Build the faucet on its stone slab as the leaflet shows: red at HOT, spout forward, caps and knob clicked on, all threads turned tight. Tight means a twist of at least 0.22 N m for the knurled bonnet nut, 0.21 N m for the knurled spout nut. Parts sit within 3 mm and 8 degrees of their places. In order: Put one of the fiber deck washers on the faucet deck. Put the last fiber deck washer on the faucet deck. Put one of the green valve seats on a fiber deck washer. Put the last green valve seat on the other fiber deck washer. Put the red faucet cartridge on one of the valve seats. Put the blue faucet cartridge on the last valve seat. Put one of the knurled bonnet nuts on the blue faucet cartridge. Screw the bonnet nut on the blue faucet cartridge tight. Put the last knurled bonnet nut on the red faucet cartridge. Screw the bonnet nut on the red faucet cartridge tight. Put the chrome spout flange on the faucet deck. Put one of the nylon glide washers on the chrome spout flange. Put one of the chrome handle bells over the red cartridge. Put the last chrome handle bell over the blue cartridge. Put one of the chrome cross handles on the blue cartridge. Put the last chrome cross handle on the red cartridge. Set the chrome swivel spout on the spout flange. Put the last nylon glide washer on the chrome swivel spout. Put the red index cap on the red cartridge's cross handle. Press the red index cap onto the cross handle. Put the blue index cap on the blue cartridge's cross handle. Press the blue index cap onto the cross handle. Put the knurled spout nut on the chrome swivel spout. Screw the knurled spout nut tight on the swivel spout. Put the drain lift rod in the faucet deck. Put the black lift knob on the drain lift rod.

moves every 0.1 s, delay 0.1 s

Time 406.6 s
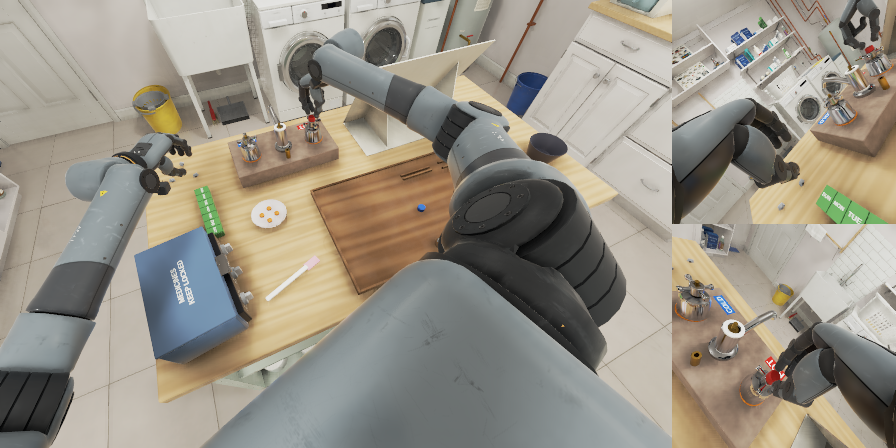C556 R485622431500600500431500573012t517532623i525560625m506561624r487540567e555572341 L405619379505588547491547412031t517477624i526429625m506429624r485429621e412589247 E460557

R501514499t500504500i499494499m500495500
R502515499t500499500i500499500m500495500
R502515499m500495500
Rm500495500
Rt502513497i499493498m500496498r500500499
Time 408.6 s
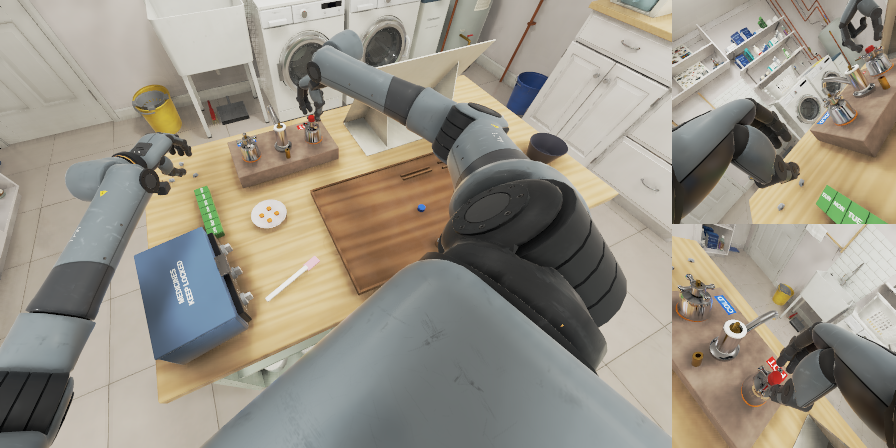C556 R485622430500600500431500573028t517525624i526569625m506569624r487540567e555572341 L405619379505588547491547412031t517477624i526429625m506429624r485429621e412589247 E460557

R500507500
R500513501t500503500i500496500m500498500
R500510500t500505500i499494500m500496500
Ri499494500m500496500
Rt500504500i499494499m500495500
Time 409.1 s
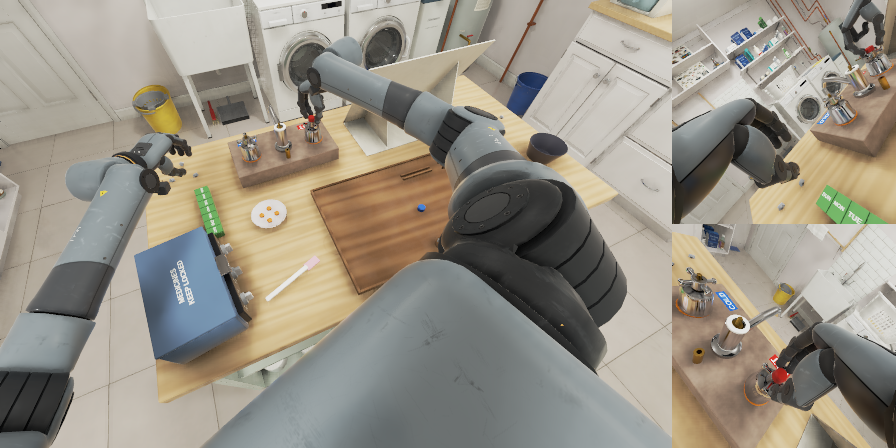C556 R485625430500600500431500572024t517527624i525566625m506568624r487540567e555573341 L405619379505588547491547412031t517477624i526429625m506429624r485429621e412589247 E460557

Rt500504500i500499499m500495500
Rm500495500
Rt500504500m500498500
Rt500501500i500498500
Rt500504499i500496500m500498499r500500499
Rt500508497i500494499m500496498r500500497
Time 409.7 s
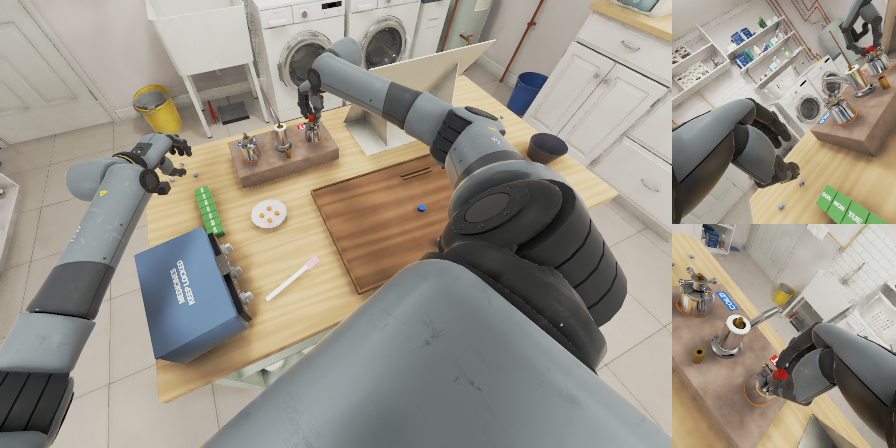C556 R485625430500600500431500572015t517532624i525565625m506563625r487540567e555573341 L405619379505588547491547412031t517477624i526429625m506429624r485429621e412589247 E460557

R500499500t501509497m500495498
R500497500t501510497i499493498m500494498r500500497
R500495500r500500497
Rr500500497
Rr500500497
hold
